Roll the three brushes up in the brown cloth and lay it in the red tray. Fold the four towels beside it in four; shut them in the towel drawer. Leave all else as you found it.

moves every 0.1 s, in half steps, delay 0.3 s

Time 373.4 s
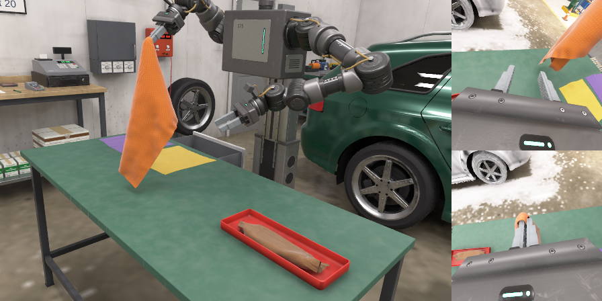C519 R432512568446567449428494569003e441439649 L495576535413546483476491597049e612525522

L498502502494506501500
Le497494497
hold
hold
hold
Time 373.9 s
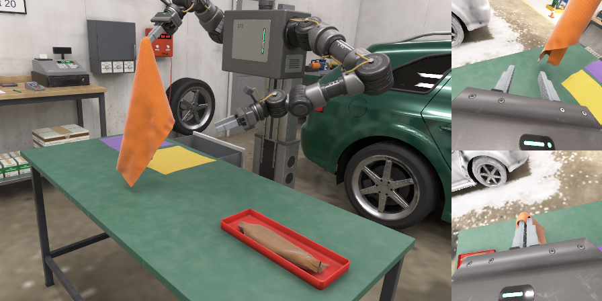C519 R431512567446567449431500572003e440440649 L494577536409540491491501600049e613526522

hold
hold
hold
hold
hold
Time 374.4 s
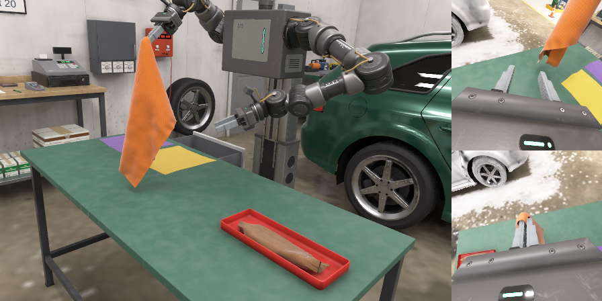C519 R431512568446567449431500572003e440440649 L494577536409541491490500600049e613525522

hold
hold
hold
hold
hold
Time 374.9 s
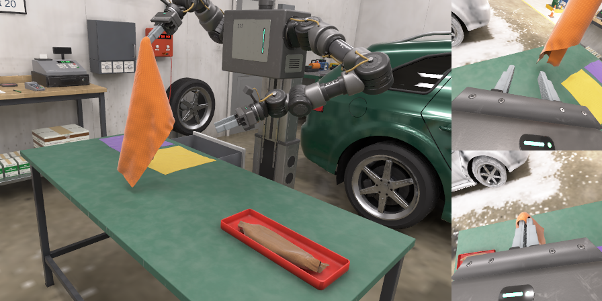C519 R431512568446567449431500572003e440440649 L494577536409541491490500600049e613525522

hold
hold
hold
hold
hold
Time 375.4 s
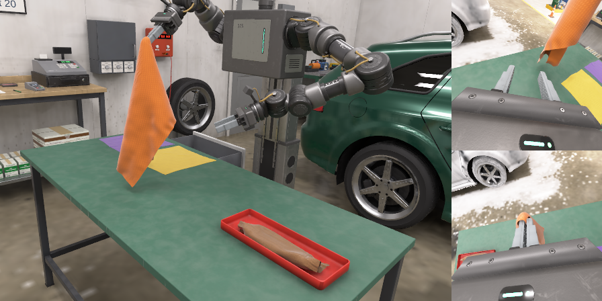C519 R431512568446567449431500572003e440440649 L494577536409541491490500600049e613525522

hold
hold
hold
hold
hold
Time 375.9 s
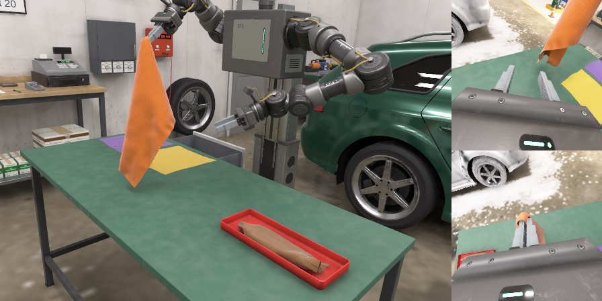C519 R431512568446567449431500572003e440440649 L494577536409541491490500600049e613525522

hold
hold
hold
hold
hold
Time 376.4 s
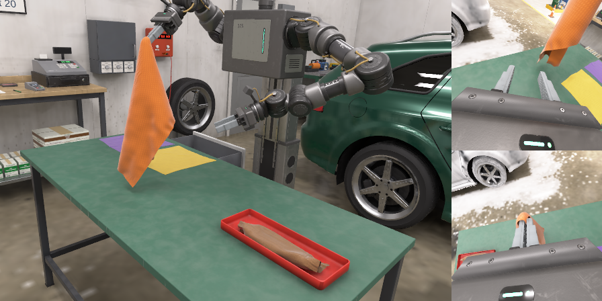C519 R431512568446567449431500572003e440440649 L494577536409541491490500600049e613525522

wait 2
R500506500e502504500 L500506500e500506500
R500518500e502518500 L500518500e500518500
R500536500e502534500 L500536500e500534500
R500550500e500548498 L500550500e498548500
R500560500e499554496 L500560500e498554500
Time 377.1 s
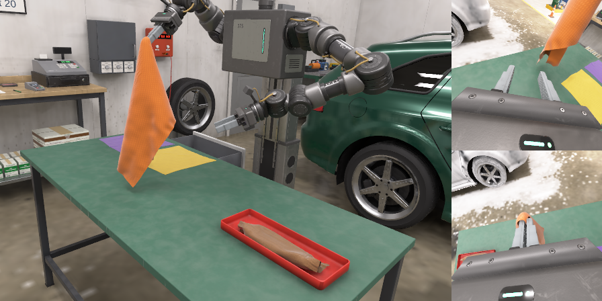C519 R431513568446567449431500572003e440441649 L494578536409541491490500600049e612526522

R500554500e500552498 L500554500e500552500
R500548500e500548500 L500548500e500548500
R500544502e500546500 L500544502e500548500
R500544502e500546500 L500544502e500546500
R500544502e500546500 L500544500e500546500
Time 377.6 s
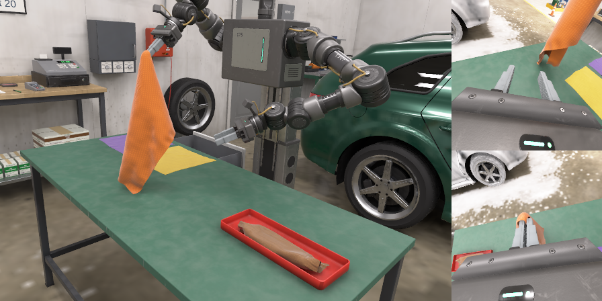C519 R431524567446567449431500572003e440451649 L494589536409541491490500600049e612536522

R500542500e500544502 L500542500e502544500
R500532500e503538505 L500534500e504538499
hold
hold
hold
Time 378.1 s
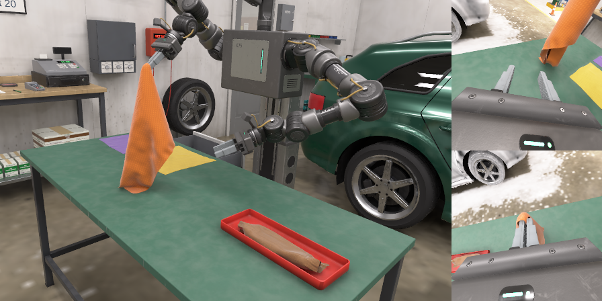C519 R431535568446567449431500572003e440462649 L494600536409541491490500600049e612547522

hold
hold
hold
hold
hold
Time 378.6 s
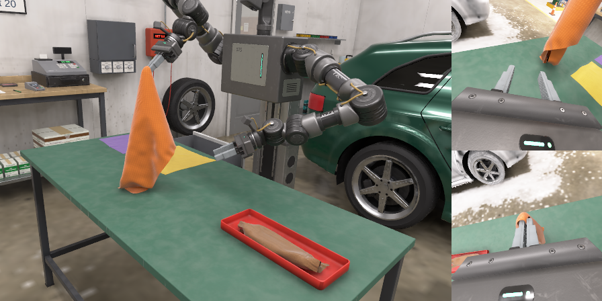C519 R431537568446567449431500572003e440464649 L494602536409541491490500600049e613550522

hold
hold
hold
hold
hold
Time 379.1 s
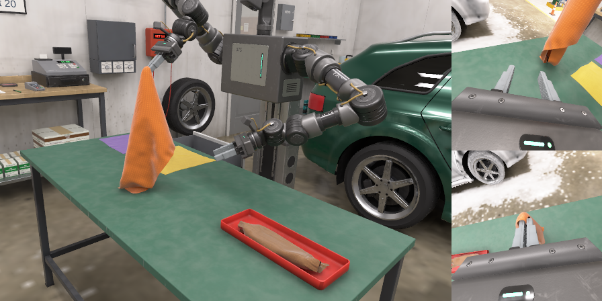C519 R431537567446567449431500572003e440464649 L494602536409541491490500600049e613550522

hold
hold
hold
hold
hold
hold
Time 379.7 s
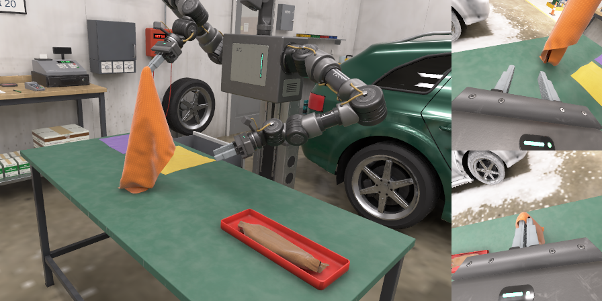C519 R431537567446567449431500572003e440464649 L494602536409541491490500600049e613550522

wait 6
R497502503 L500498500504496499500
R493506506 L500498500508492498500
R488514513 L498496498514484499500
R483520518 L498494498520476498497
R477526525 L496492499523472495500
R469532529 L496492501523470495500
R464540534 L494494501525470495500
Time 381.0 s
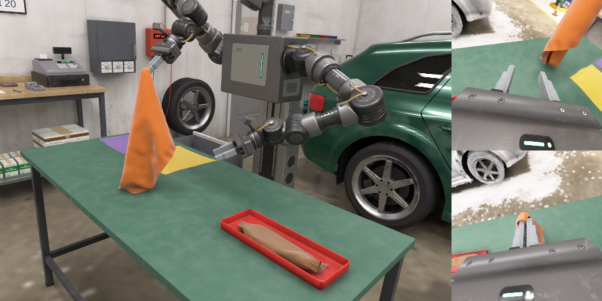C519 R430538568446567449431500572003e439465650 L494602535410542488485496599049e612550522

R463544537 L495498503525470495496
R463544537 L491496504525468495500
R463546537 L491496506525468495500
R463546537 L491498508525468495500
R463546537 L491500508525470495497
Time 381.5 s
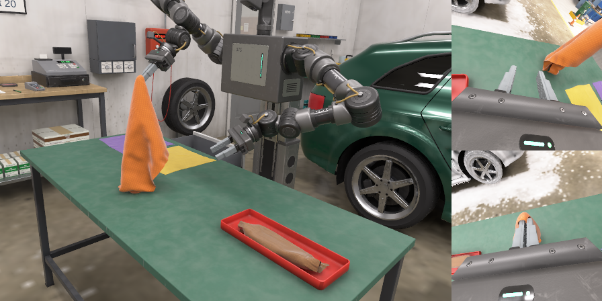C519 R423547576446567449431500572003e431469654 L493601535416549476461477589042e608551521

R464548534e466528524 L490502510526470496500e427464477
R464550534 L490502508525470495500e410448472
R464548534 L488504511525470495500e388434475
R466548534 L488504511525470495500
R466550534 L486506513525468495500
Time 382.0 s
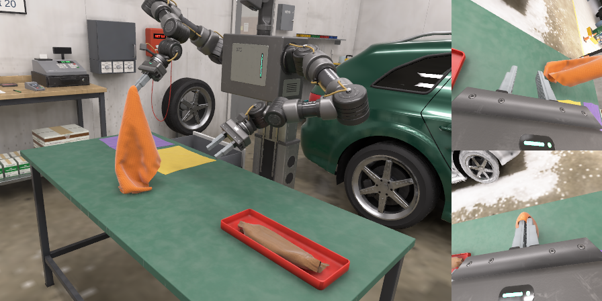C519 R414558584446567449431500572003e421477660 L490600537426558467439462570039e596548517

R466550534 L486506511525468493500
R466550532 L483504514525468493500
R468552531 L481506516525468493497
R470552531 L478506521527466494500
R468550531e463564547 L479508525527466494500e405452535
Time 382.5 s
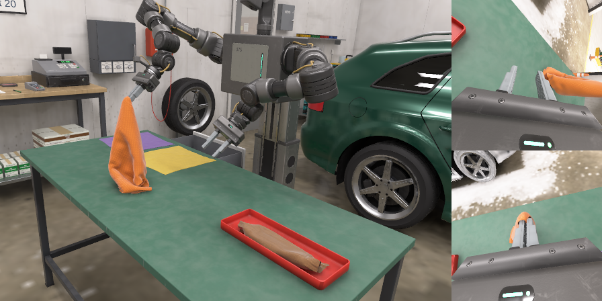C519 R406570592446567449431500572003e413486667 L487601541436568464424452544039e565532514

R468552531e464566553 L476506530527468494500e413444535
R466552532 L474506530525468493500e423450539
R466552532498500500500 L470506533525468495500e438464536
R468552531 L472508533525468495500e453480529
R469552529e478564560 L470506533526470496500
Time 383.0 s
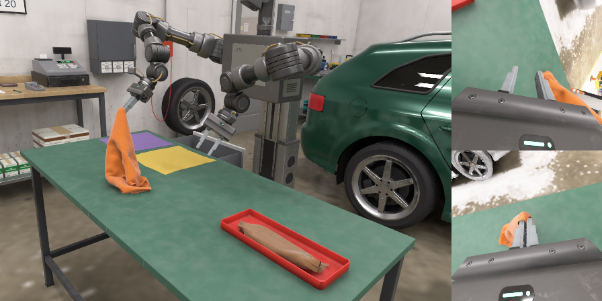C519 R397584600446567449431500572003e403502679 L481602546451579465414450508036e537516523

R468548530e479566562 L468504533526470496497
R468554531 L469508537527470494497
R464552530 L465506538527470494500
R465554528 L465508538525470495500
R467552526e496556550 L463506539526470496500
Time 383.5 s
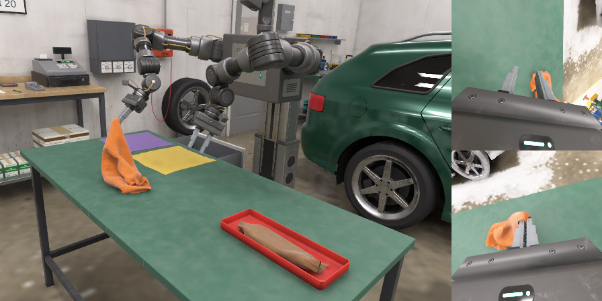C519 R390596607446567449431500573003e399513690 L475604553461587470414454478036e528514528

R467552526e498554547 L458508544526470496500
R465552526 L453510547524472497500
R463550526 L450512552522472495500
R463552526 L452516551522474495500
R464552524e504542528 L450516552522476497500
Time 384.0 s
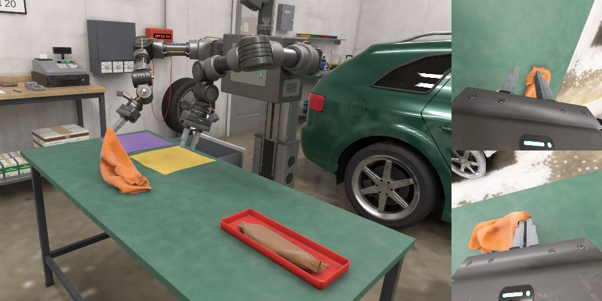C519 R380610614446567449431500573003e398527703 L465606564473595483423468445033e519517535

R462550523e506546527 L451516549520476498497
R461550521e506540517 L451514549520478498500
R457546519 L449516550518478496500
R457546518 L449518550518478498500
R457540511 L449518550518478498500
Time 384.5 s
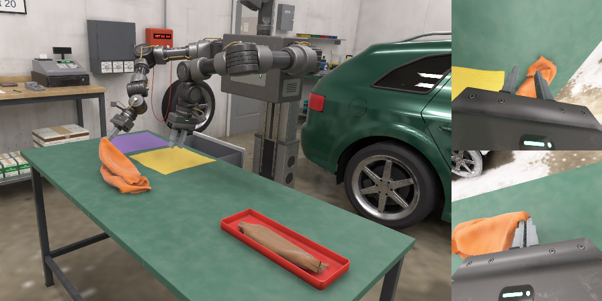C519 R371622620446567449431500573003e399537708 L452610576478597495436482426030e510523544

R463534508 L451516547518480498500e467520544
R472524504 L453514547516482497500
R480516504 L463510537512486497500
R488510503 L477508525508490500500
R494504501 L488504513
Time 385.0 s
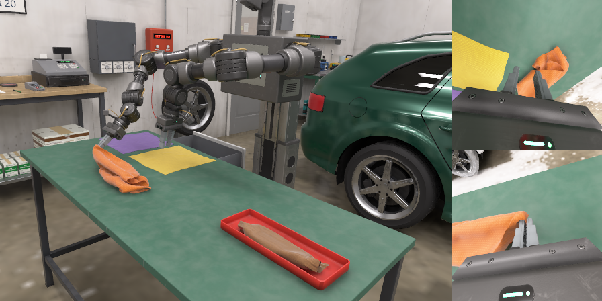C519 R361632623446567449431500572003e400542707 L440614589481598506450496414030e502529555

hold
hold
L500498498500500500500
L500498500
R500500498 L502500498
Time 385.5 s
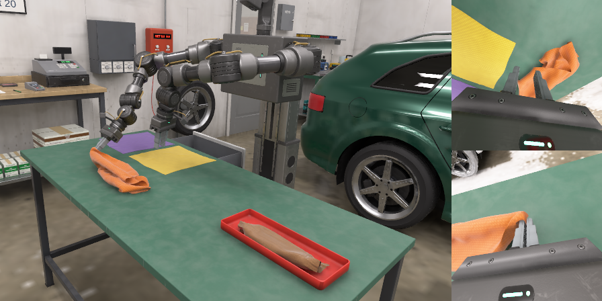C519 R359634624446567449431500572003e400543706 L436615593481598510455500411030e500531558

R501500494 L503500497 B500500498
R502500491 L505500493500498500500 B500500495
R504500489500498500500 L505500493 B500500491
R503500487 L507500492500498500500 B500500488
R504498481500496500500 L508500490500496500500 B500500485
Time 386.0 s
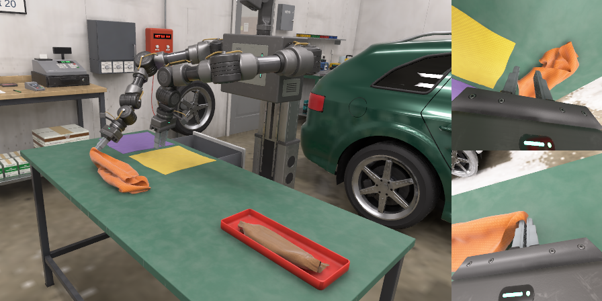C519 R359634624446567449431500573003e400543706 L436615593481598510455500411030e500531557

R507498474500496500500 L511500483 B500500483
R508498463500494500500 L514500479500494500500 B500500481
R511500455500494500500 L518500471500494500500 B500500480
R511500448500492500500 L520500469500492500500 B500500479
R512500444500492500500 L521500467500492500500 B500500477
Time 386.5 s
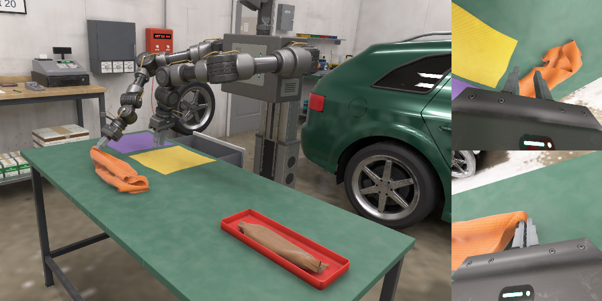C519 R358634628445567450433500574003e402544710 L434615596481598510453500412030e496531557

R514498442500492500500 L523500466500490500500 B500500476
R514500440500492500500 L523498464500490500500 B500500476
R513498438500490500500e499502449 L525498462500490500500 B500500477
R514500433500490500500 L526500460500492500500e521492465 B500500478
R514498433500490502500 L526500460500490500500e523496464 B500500478
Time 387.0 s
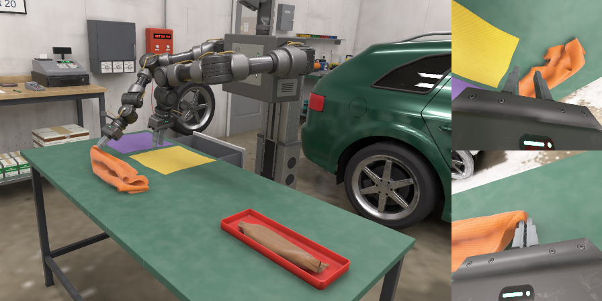C519 R357634631444567451434500575003e405545713 L433615597481598510452500412030e492531554

R515498435500490502500 L525500462500490500500e525496464 B500500480
R514498440500490500500 L523500464500490500500 B500500481
R512500444500492500500 L523500464500492498500 B500500484
R511500448500492500500 L520500467500492498500 B500500486
R510500451500492500500 L518500470500494500500 B500500489
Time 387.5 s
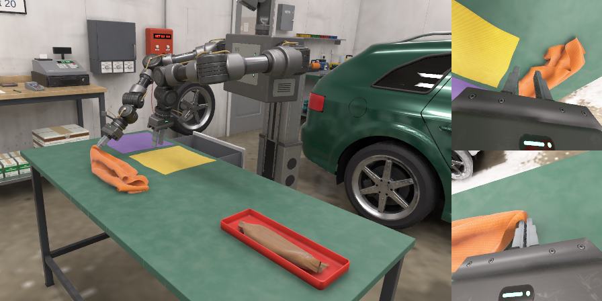C519 R357634631444567451434500575003e409546712 L433615598481598510452500412030e488531550

R510498459500494500500 L515500476500494500500 B500500491
R509500465500496500500 L514500481 B500500495
R507500474500496500500 L511500485500496500500
R505500476 L510500488500496500500
R504498483500498500500 L506498490
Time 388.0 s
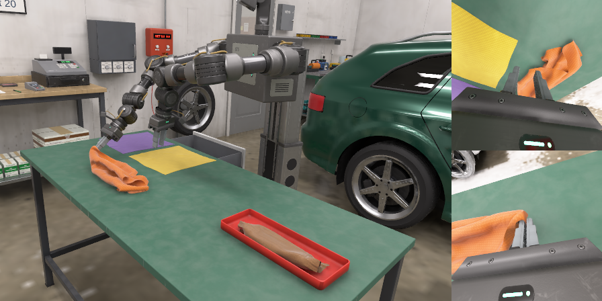C519 R358634628445567450433500574003e413548710 L434615595482598510453500412030e487531546

R504500489500498500500 L505500493
R501500496500498500495
hold
hold
hold
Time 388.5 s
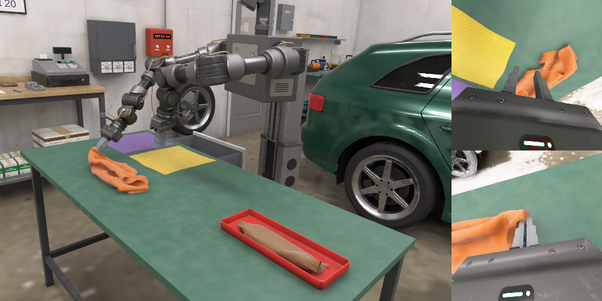C519 R359634624446567449431500572003e413548707 L436615593481598510455500411030e489531544

hold
hold
hold
L494504501500502500500
L486510501500504500500
L473520500500508500500
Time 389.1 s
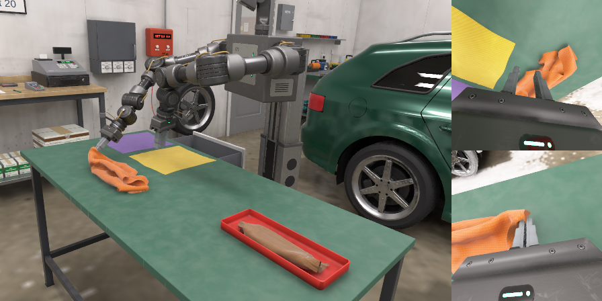C519 R359634624446567449431500572002e413548707 L436615593482598510455500411030e489531544

L461530500500512498500
L451538500498516498500
L447542501498518500500
L447546501498518500500
L447548501500518500500
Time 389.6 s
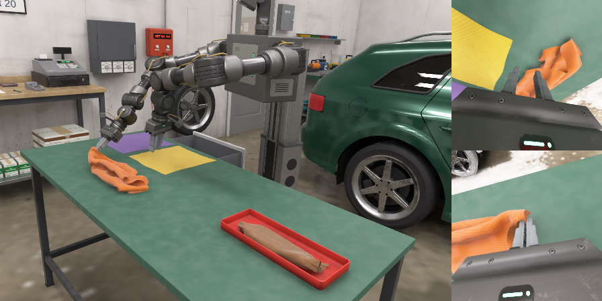C519 R359634624446567449431500572002e413548707 L429621593483598511448501414030e485534549

L449548501500514500500
L449548501500508500500
L454548504
L460544503
L470532502
